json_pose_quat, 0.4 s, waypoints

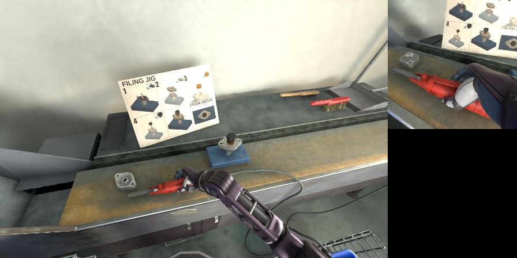R 351 182 13, -35 47 -81, 80 60 0, 30, tips 13 18 104, 18 60 105, 3 60 105, -10 60 102, -24 59 92. Base. Head 22 45. Camera 126 29 573, 66 26 -71, 37 -93 0
{"arm": {"position": [0.351, 0.182, 0.013], "rotation": [0.277, -0.424, -0.851, -0.139], "gripper": 0.030, "thumb": [0.013, 0.018, 0.104], "index": [0.018, 0.060, 0.105], "middle": [0.003, 0.060, 0.105], "ring": [-0.010, 0.060, 0.102], "little": [-0.024, 0.059, 0.092]}, "base": [0.000, 0.000, 0.000], "head": [0.376, 0.787]}

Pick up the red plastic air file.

{"arm": {"position": [0.357, 0.173, 0.041], "rotation": [0.278, -0.424, -0.851, -0.139], "gripper": 0.015, "thumb": [0.016, 0.051, 0.091], "index": [0.017, 0.043, 0.100], "middle": [0.003, 0.050, 0.102], "ring": [-0.010, 0.055, 0.101], "little": [-0.023, 0.057, 0.092]}, "head": [0.375, 0.787]}
